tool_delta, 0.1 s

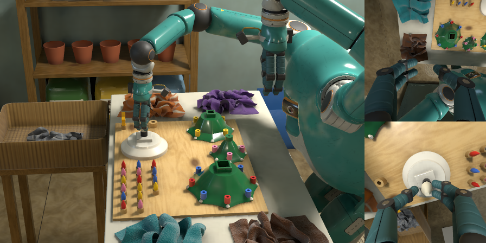R -112 854 1603, 0 100 0, -19 0 -98, 26, tips 0 -22 145, 12 21 147, -12 21 146. L 204 544 1215, 0 100 0, -9 0 100, 31, tips 0 25 145, 12 -24 147, -12 -23 146. Base. Camera 1714, 0 47 88, 100 -1 0

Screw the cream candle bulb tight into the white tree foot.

R500500500500500500499t500502500i500498499m500499500 L500500500500500500501t500500500i500500500m500500500 B500500500
